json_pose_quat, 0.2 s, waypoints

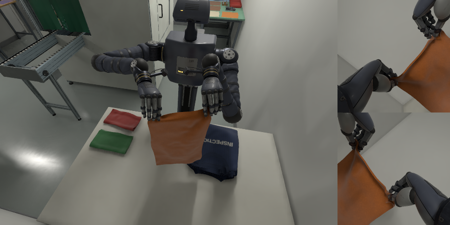R 613 -36 1302, 60 23 -77, 56 57 60, 0, tips 17 39 125, 21 55 127, 4 49 125, -13 47 122, -28 49 109. L 544 150 1302, 60 23 -77, -80 7 -60, 0, tips 15 -45 124, 23 -53 126, 3 -47 125, -13 -47 121, -28 -49 109. Base. Camera 974 108 1767, -64 -17 -75, -25 97 -1
{"right": {"position": [0.613, -0.036, 1.302], "rotation": [0.239, 0.394, 0.853, 0.244], "gripper": 0.000, "thumb": [0.017, 0.039, 0.125], "index": [0.021, 0.055, 0.127], "middle": [0.004, 0.049, 0.125], "ring": [-0.013, 0.047, 0.122], "little": [-0.028, 0.049, 0.109]}, "left": {"position": [0.544, 0.150, 1.302], "rotation": [0.309, -0.669, 0.661, -0.141], "gripper": 0.000, "thumb": [0.015, -0.045, 0.124], "index": [0.023, -0.053, 0.126], "middle": [0.003, -0.047, 0.125], "ring": [-0.013, -0.047, 0.121], "little": [-0.028, -0.049, 0.109]}, "base": [0.000, 0.000, 0.000]}

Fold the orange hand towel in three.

{"right": {"position": [0.613, -0.035, 1.302], "rotation": [0.240, 0.394, 0.853, 0.242], "thumb": [0.019, 0.073, 0.106], "index": [0.019, 0.031, 0.116], "middle": [0.005, 0.041, 0.120], "ring": [-0.013, 0.048, 0.122]}, "left": {"position": [0.543, 0.152, 1.302], "thumb": [0.019, -0.077, 0.106], "index": [0.019, -0.032, 0.117], "middle": [0.005, -0.038, 0.120]}, "base": [0.000, 0.000, -0.060]}
